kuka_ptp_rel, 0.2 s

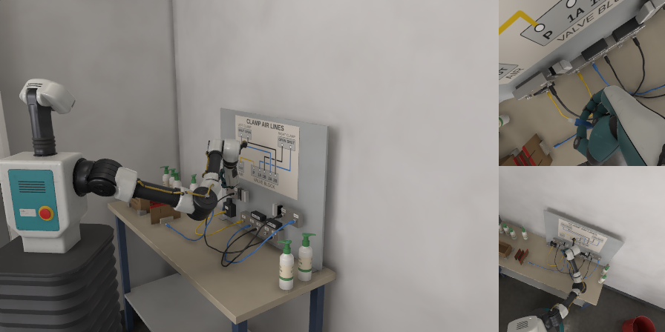R joints 33 60 91 69 -99 122, 510 -500 278, 56 64 -52, -8 -58 -81, 0, tips 16 35 106, 19 55 108, 6 45 63, -10 43 56, -22 42 51. Torso joints 401. Base. Camera -1201 -728 809, 96 6 -26, 6 -100 0

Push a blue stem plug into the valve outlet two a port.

PTP_REL {A1 -2.03, A2 -2.06, A3 -2.53, A4 -8.60, A5 1.02, A6 1.36}
GRIP(0.0)
